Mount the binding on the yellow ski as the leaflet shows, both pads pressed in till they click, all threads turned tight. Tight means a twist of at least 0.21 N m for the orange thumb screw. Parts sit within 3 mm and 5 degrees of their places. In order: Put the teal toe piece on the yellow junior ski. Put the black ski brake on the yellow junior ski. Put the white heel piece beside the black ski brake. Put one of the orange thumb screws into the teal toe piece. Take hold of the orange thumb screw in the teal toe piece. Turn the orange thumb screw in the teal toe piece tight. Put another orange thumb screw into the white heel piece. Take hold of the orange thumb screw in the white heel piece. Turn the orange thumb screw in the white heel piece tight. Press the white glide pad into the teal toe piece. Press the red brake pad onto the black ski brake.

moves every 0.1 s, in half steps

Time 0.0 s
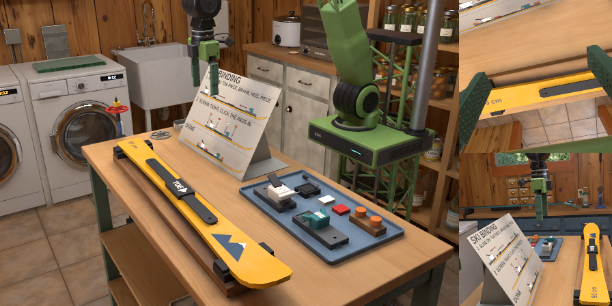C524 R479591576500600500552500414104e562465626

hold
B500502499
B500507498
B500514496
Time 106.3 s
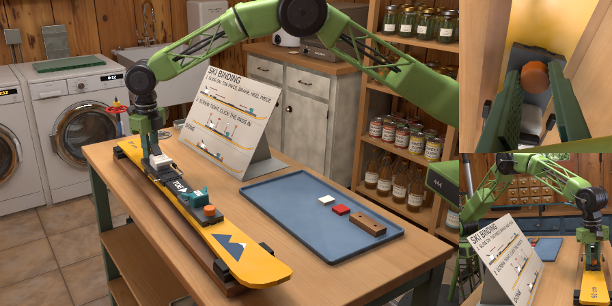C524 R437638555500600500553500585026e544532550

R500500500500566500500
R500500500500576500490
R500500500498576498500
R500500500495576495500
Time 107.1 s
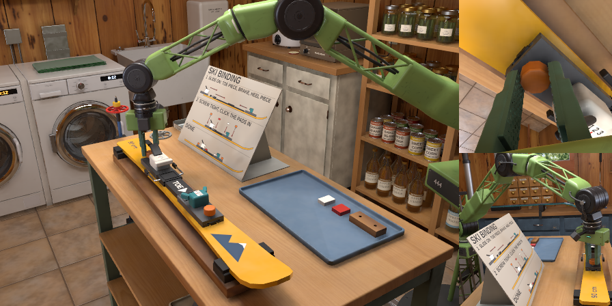C524 R437638555503600493599496488026e543534552

R502502500501576490500
R502502500503576490500
R502502500503574490500
R502502500501574490500
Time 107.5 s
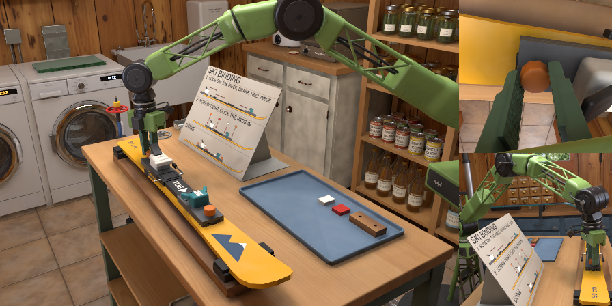C524 R437638555503600493576493436026e543534553

R502502500501576490500
R502502500501576490500
R502502500501576490500
R502502500501576492500
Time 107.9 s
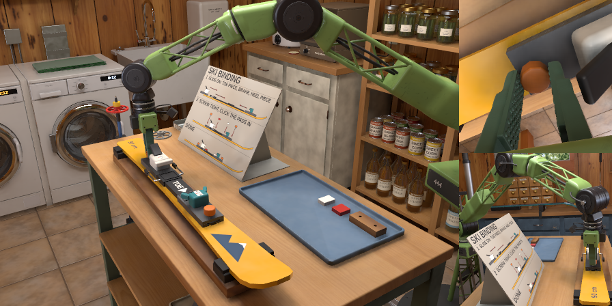C524 R437638555504600492528492404027e543535553

R502502500501576492500
R502502500501574492500
R502502500503574494500
R502502500505576495500
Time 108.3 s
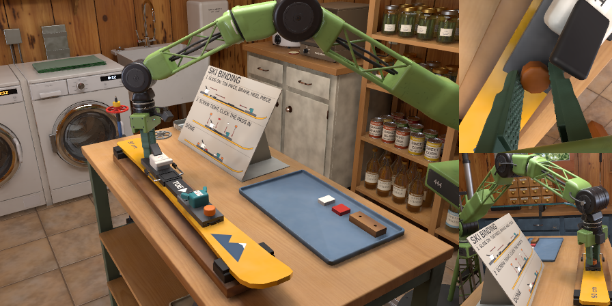C524 R437638555504600492471494405026e542535553

R502502500508576497500
R502502500510574499500
R500502500510572501500
R500502500510574503500
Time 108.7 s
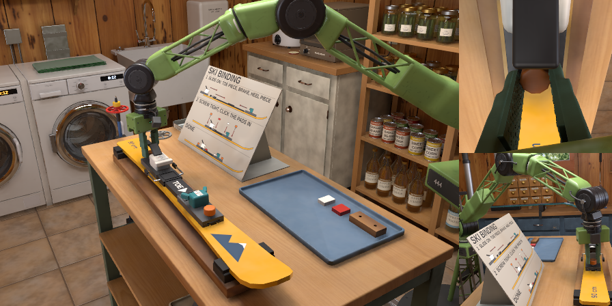C524 R437638555501600497424499435026e544533551

R502500500508574501500
R502500500504574499500
R502500500500576500500
R502500498500576500500
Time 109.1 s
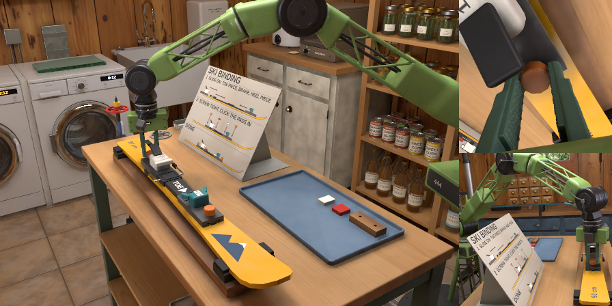C524 R437638556499600500401499487026e545532550

R500500498500566500500
R500500498500538500500
hold
hold
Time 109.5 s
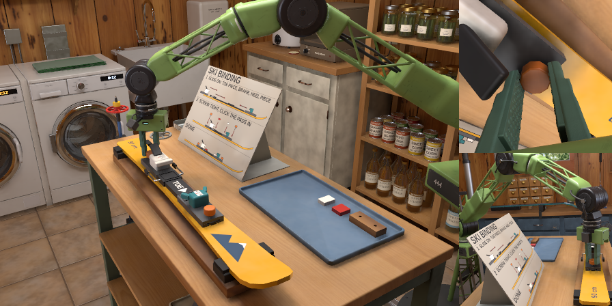C524 R437638556499600500401499511026e544532550

R500500498500500500510
R500500498500500500508
hold
hold
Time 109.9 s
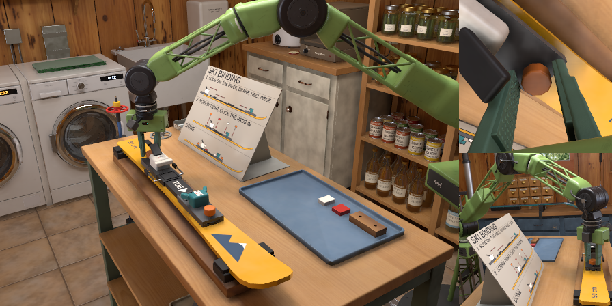C524 R437638555499600500401499511034e544532550

R500500502500498500500
R500500500500476500500
R500500500500446500500
R500500500500428500500
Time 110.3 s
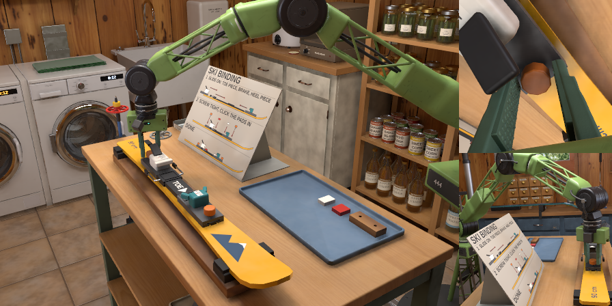C524 R437638555499600500401499484034e544532550

R500500500500424500500
R500500500496426499500
R500500498489430495500
R502500500485432494500
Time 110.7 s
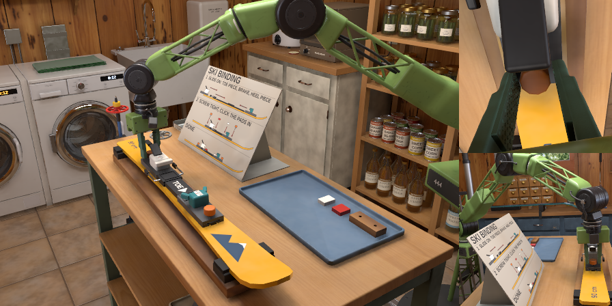C524 R437638555502600495425499434034e544533551

R502500498481434494500
R501498496479434497500
R501502496480430501500
R502500498485426506500
